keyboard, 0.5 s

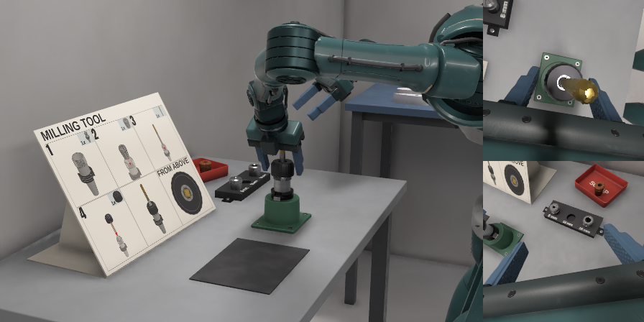R 158 399 1859, -74 64 -18, -24 0 97, 110. L 88 470 1596, 19 87 45, 91 1 -41, 68. Base. Camera 599, 0 28 96, 100 0 0

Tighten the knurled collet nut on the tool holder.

L> q30
